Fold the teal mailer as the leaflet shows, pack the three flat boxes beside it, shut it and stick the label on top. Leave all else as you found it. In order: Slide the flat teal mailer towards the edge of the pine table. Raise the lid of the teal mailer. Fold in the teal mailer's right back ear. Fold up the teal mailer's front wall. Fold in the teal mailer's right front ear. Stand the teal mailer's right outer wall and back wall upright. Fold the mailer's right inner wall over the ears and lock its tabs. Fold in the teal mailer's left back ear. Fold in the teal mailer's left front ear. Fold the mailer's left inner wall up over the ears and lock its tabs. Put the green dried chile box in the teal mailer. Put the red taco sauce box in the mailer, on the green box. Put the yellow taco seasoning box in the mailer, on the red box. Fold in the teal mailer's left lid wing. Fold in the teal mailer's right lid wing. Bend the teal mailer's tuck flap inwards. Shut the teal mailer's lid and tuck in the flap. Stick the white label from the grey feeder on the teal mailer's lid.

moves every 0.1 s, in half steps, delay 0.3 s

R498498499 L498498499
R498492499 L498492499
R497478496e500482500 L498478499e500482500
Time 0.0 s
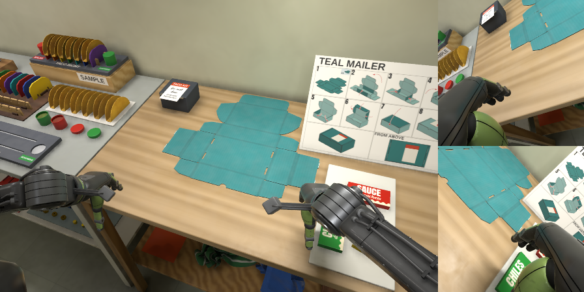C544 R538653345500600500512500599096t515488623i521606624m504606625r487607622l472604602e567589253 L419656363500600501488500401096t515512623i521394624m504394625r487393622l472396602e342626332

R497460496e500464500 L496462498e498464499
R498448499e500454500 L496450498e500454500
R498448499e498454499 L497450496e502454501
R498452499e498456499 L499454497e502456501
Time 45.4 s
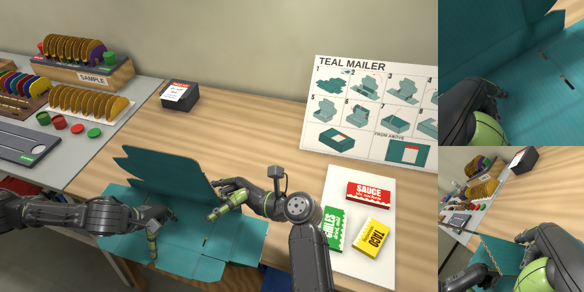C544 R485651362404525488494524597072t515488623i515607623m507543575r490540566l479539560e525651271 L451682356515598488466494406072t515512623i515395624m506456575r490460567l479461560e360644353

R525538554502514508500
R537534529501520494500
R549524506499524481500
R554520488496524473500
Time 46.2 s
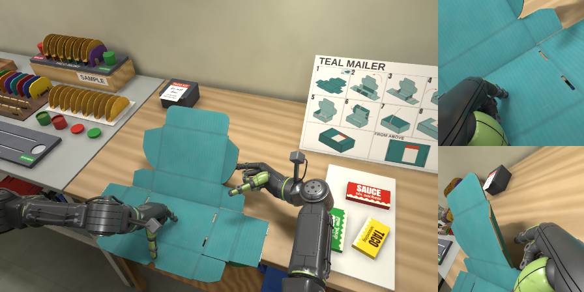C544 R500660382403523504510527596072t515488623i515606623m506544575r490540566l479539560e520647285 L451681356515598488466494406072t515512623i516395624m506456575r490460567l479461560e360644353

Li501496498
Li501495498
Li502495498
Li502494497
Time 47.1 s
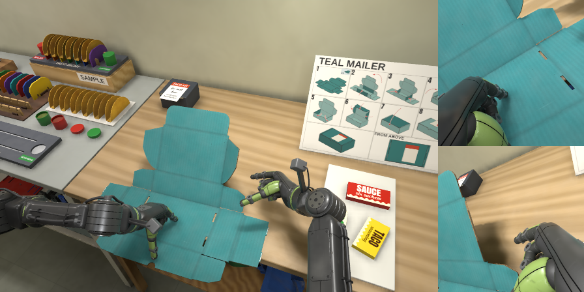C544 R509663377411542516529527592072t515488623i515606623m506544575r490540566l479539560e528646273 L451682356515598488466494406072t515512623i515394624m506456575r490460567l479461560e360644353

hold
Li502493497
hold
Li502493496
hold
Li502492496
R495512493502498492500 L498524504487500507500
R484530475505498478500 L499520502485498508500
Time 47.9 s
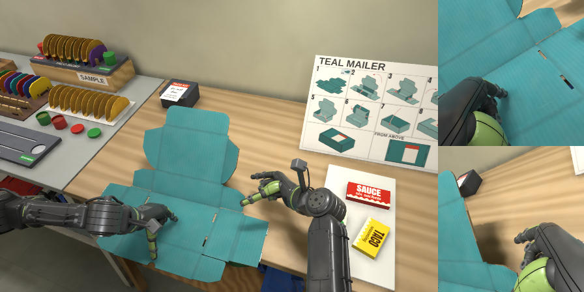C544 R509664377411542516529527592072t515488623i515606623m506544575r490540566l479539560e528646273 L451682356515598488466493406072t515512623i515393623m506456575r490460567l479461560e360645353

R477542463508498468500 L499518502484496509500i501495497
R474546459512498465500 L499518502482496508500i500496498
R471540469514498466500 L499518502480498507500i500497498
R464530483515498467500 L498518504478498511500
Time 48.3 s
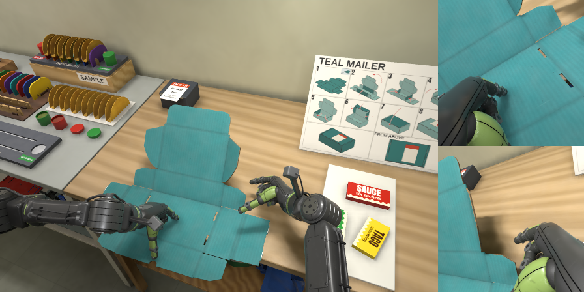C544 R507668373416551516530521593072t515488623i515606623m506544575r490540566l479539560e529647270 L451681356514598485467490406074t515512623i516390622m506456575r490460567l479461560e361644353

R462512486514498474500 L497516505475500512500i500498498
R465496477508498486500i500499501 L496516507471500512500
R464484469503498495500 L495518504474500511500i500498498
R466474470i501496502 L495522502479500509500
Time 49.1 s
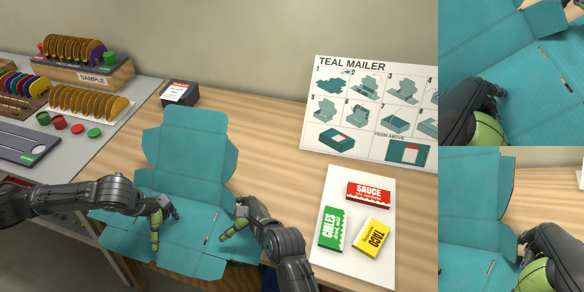C544 R494673361434571524532499595072t515488623i515605624m506544575r490540566l479539560e531650252 L452678357509595469469473409073t515512623i515392623m506456575r490460567l479461560e364642355

R446496516
R448504524i502500500
R461506522
R482504513
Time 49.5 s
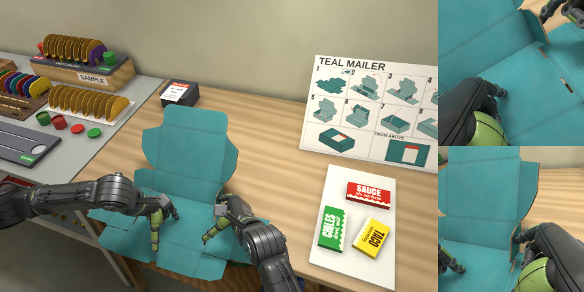C544 R484669360434571524532499595072t515488623i515605623m506544575r490540566l479539560e529651253 L452678357509595469469474409073t515512623i515392623m506456575r490460567l479461560e364642355

R497502505i500499500
Ri500497501
Ri500495502
Ri500494502 Lt499506498
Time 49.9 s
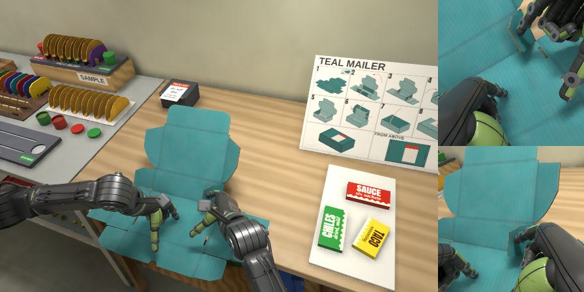C544 R477670363434571523532499595072t515488623i516605623m506544575r490540566l479539560e525655258 L452679357509595469469474409073t515512623i516392623m506456575r490460567l479461560e364642355

Ri500494501 Lt498515493
Ri499496501 Lt498517491
Ri499498501
Ri499498501
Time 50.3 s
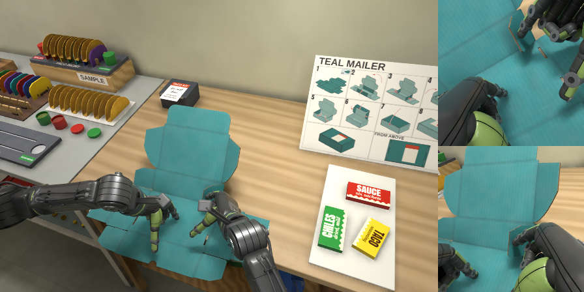C544 R477670363433571523532499595069t515488623i516600625m506544575r490540566l479539560e525655258 L452679357509595469469474409076t514516622i515392623m506456575r490460567l479461560e364642355

Ri500498500 Lt500502499
Ri500499500
Ri500501500
hold
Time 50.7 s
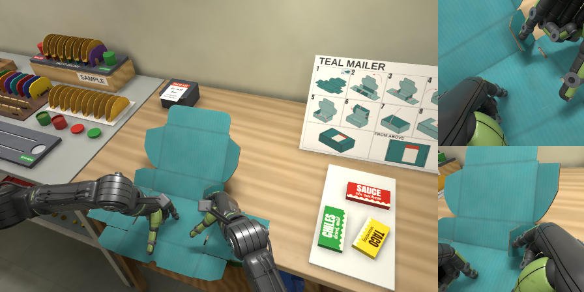C544 R477670363433571523532499595067t515488623i515596626m506544575r490540566l479539560e525655258 L452679357509595469469474409091t513530614i515392623m506456575r490460567l479461560e364642355

Ri501502499
hold
Ri501502499
hold
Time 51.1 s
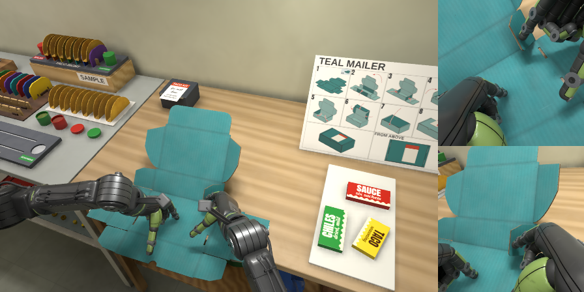C544 R477670363433571523532499595067t515488623i515597626m506544575r490540566l479539560e525655258 L452679357509595469469474409092t513531614i515392623m506456575r490460567l479461560e364642355

Ri500501500
Ri500500501
Ri500499501
Ri500498500
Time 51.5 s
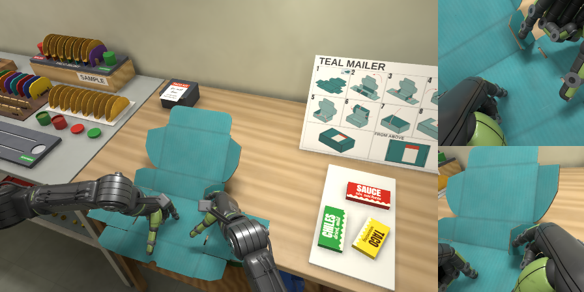C544 R477670363433571523532499595068t515488623i516598625m506544575r490540566l479539560e525655258 L452679357509595469469474409092t513531614i515392623m506456575r490460567l479461560e364642355

R504500502t500510501i499493501
R527496496t500516501i499489496
R554494493t500514499i500491494
R567500493t500511493i500492488
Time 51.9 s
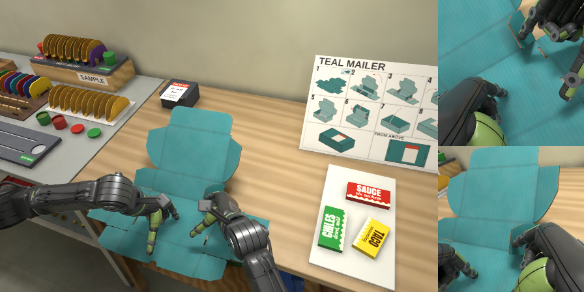C544 R477670363433571523532499595067t515488623i516597626m506544575r490540566l479539560e525655258 L452679357509595469469474409092t513531614i515392623m506456575r490460567l479461560e364642355

R563508493501500498500t500512486i501490485
R543508492506496489500t501510485i501494490
R521504486512490477500t500504491i501497494
R509500484514486469500t500501498i500501500
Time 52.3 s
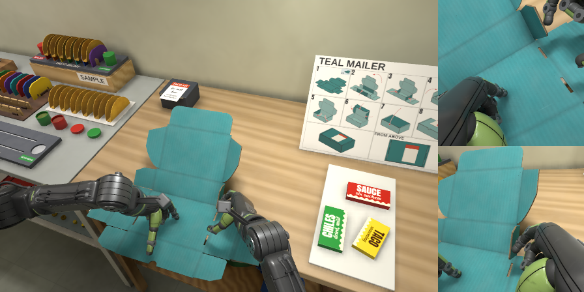C544 R488669361434571523532499595040t515508620i515582616m506544575r490540566l479539560e529651255 L452679357509595469469474409092t513531614i515392623m506456575r490460567l479461560e364642355

R502500479515486467500t500507499i501494498m501500498r500501498l500501498
R487500470518486471500t500503499i500498499m500500499r500500499l500501500
R468504458520482475500t501508497i501492497m500500498r500500498l500500498
R452508449522480476500t500498498i499502500m500500501r500500501l500500501
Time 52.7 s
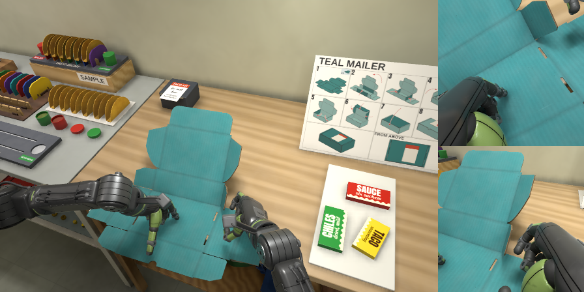C544 R494670358445579526523485596031t516515609i516577609m506544574r490540566l479539560e532648250 L452679357509595469469474409092t513531614i515392623m506456575r490460567l479461560e364642355

R440510443523480478500
R437510441523478478500
R437510439523478478500t500499500
R437510439523478478500
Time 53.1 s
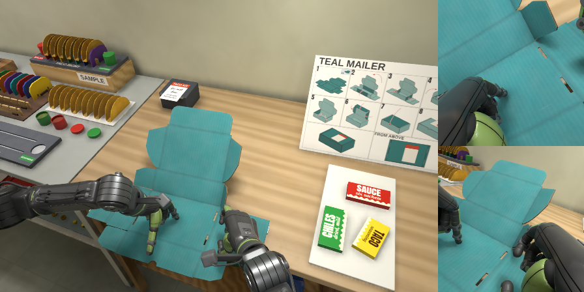C544 R487672348458585533506467594024t516520606i517573607m506544573r490540565l479539559e533646241 L452679357509595469469474409092t513531614i515392623m506456575r490460567l479461560e364642355

R437512443519480481500
R442524464511488488500
R449538486
R458544498500498500500
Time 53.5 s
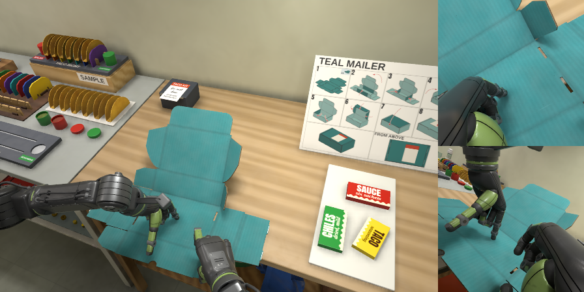C544 R474674335466584541485452586027t516518606i516576607m506544574r490540566l479539559e531647229 L452679357509595469469473409092t513531614i515392622m506456575r490460567l479461560e364642355

R469544503
R480540512
R490532522
R500516534
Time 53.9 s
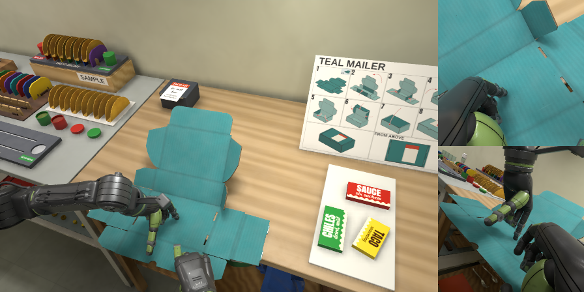C544 R463682331467584543480449584027t516518606i516576607m506544574r490540566l479539559e523654225 L452679357509595469469473409092t513531614i516391622m506456575r490460567l479461560e364642355

R507502542
R507488542
R506480535
R506466523 L495524497485500508500
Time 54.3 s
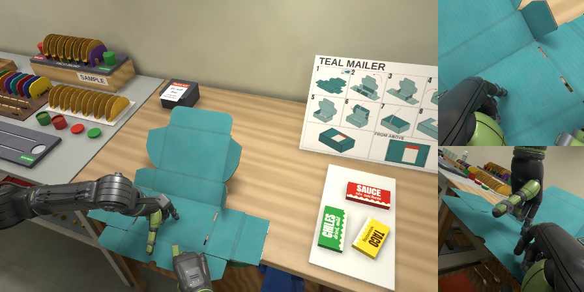C544 R462687336467584543480449584027t516518606i516576607m506544574r490540566l479539559e519659228 L452679357509595469469473409092t513531614i516391622m506456575r490460567l479461560e364642355

R503452515 L495522497478500511500
R506448519 L494518499470500513500
R507450524t499502499 L494516499467500514500
R509458530 L493518496474500511500
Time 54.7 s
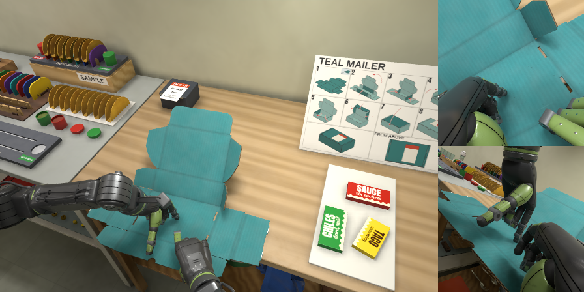C544 R463682341467584543480450584029t517516607i516576607m506544574r490540566l479539559e521659235 L452678357508594467469471409092t513531614i515390622m506456575r490460567l479461560e365642355

R510464533 L492522493482500508500
R510472533t499503498
R511478531t498503498 L492526493
R509484530t498503498
